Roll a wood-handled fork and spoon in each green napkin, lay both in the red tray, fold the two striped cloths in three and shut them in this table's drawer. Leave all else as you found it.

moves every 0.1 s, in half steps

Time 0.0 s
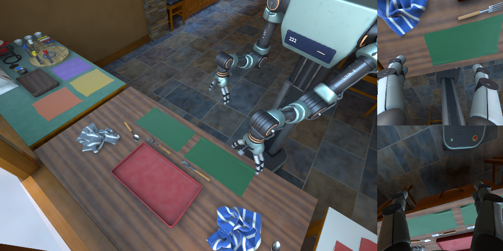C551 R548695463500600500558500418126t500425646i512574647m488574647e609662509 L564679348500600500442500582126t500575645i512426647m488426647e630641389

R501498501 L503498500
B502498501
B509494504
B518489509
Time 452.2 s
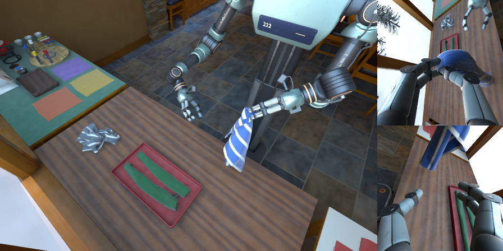C551 R511677406546549426446450432069t500456645i512543646m488542647e536637508 L557618357417556503547567558000t500504642i512493645m488496644e642639401

hold
hold
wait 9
R522510498498512491500
R539520495496522482500
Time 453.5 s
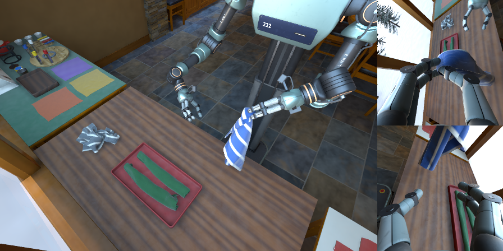C551 R512678405545548425443451434069t500456645i512543646m488542647e537637509 L557618357417556503547567558000t500504642i512493645m488496644e642639401

R552526495498528478500
R553526494498528478500
R552526492497528480500
R549526492495528478500 L503500500
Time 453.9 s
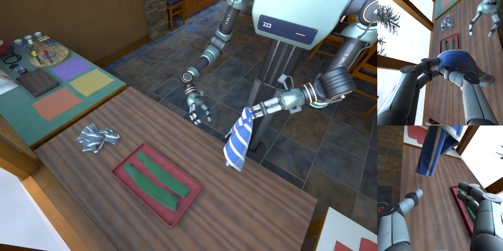C551 R521683404538541417427459446069t500456645i512543646m488542647e550639512 L557618357417555503547567558000t500504642i512493645m488496644e642639401

R549526492495528478500
R549528492495530478500
R549526492497528480500
R551526493498528478500
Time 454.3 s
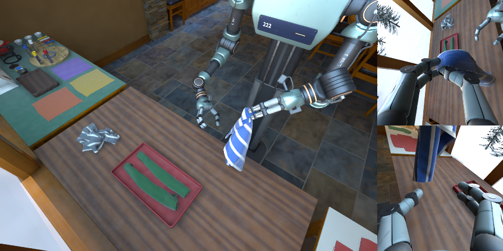C551 R532689401524533409410472466069t500456645i512543646m488542647e565640512 L557619357417556503547567558000t500504642i512493645m488496644e642639401

R551526493498528478500
R551526493495528478500
R552526492495528478500
R549526492497528480500
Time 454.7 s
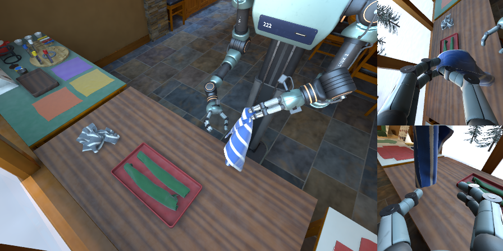C551 R542695399510528405402486486069t500456645i512543646m488542647e579639510 L557619357417556503547567558000t500504642i512493645m488496644e642639401

R549526492497528480500
R543522494498524481500
R525512496499514488500
hold
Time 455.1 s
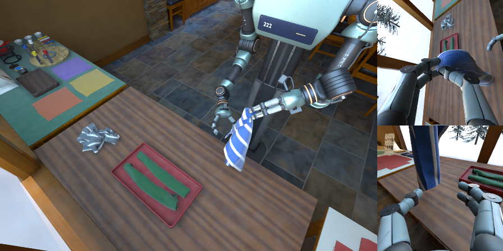C551 R550699398497527404400498502069t500456645i512543646m488542647e589637506 L557619357417555503547567558000t500504642i512493645m488496644e642639401

R501500502
R500498503500500500500
hold
R501498502
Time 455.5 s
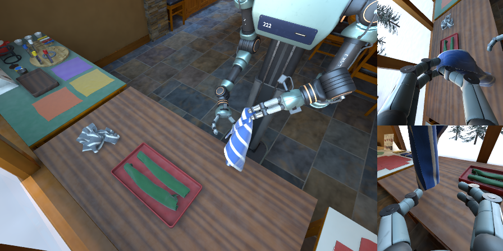C551 R550700398497526404400499503069t500456645i512543646m488542647e589637506 L557619357417555503547567558000t500504642i512493645m488496644e642639401

hold
hold
hold
hold
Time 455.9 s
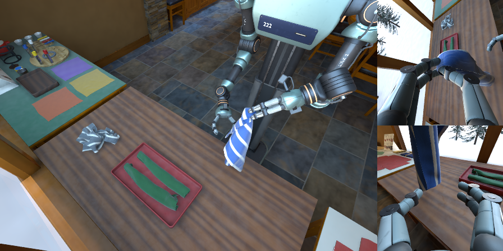C551 R550700397497526404400499503069t500456645i512543646m488542647e589637506 L557619357417555503547567558000t500504642i512493645m488496644e642639401

hold
hold
hold
hold
hold
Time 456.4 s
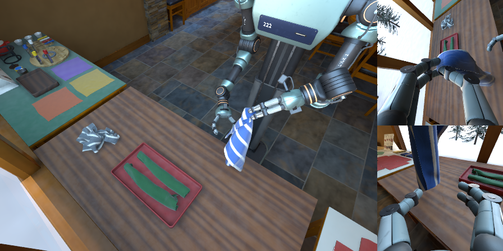C551 R550700397497526404400499503069t500456645i512543646m488542647e589637506 L557619357417555503547567558000t500504642i512493645m488496644e642639401

hold
hold
hold
hold
L499468498494500505500
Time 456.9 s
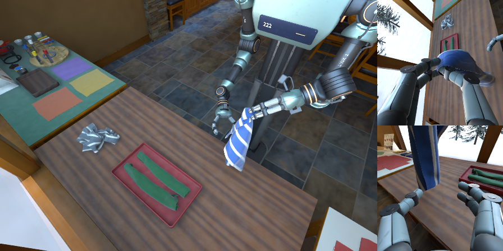C551 R550700397497526404400499503069t500456645i512543646m488542647e589637506 L557618357417555503546567558000t500504642i512493645m488496644e642639401

L498438494487500510500
L497422492484500512500
L495422491484500512500
L495422491484500512500
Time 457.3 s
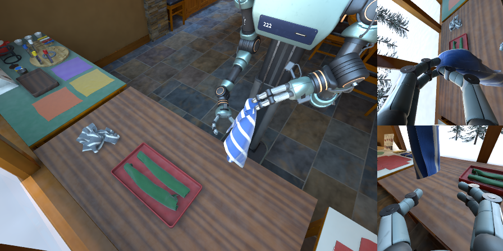C551 R550700397497526404400499503069t500456645i512543646m488542647e589637506 L556603354412548497541576550000t500504642i512493645m488496644e639637395

L497424492486500514500
L497422492486500514500
L497428492486500511500
L499454496491500507500
